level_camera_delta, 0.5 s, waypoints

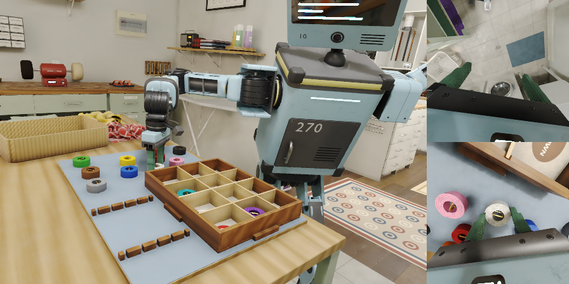R -161 360 887, 0 100 0, -26 0 -97, 54. L 779 55 720, 0 100 0, 100 0 8, 110. Base. Camera 1278, 2 29 96, 100 -8 0

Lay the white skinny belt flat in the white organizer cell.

R500473500500499500490 B501500500
